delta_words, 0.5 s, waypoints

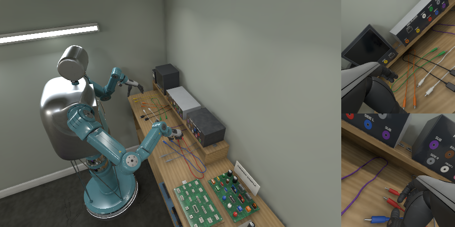R -4 895 838, -5 98 20, 98 0 22, 8, tips 18 31 106, 18 64 108, 6 44 74. L -314 757 1217, 0 100 0, -92 0 -40, 96, tips 15 12 123, 21 -106 124, 4 -106 125. Base. Camera 1743, -2 62 78, 100 4 0

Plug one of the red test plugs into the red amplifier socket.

R right 19 down 22 away 7 tipnear 2 ccw 1 tipleft 7 close 1t500500500i500499500m500500500 L right 0 B500500500
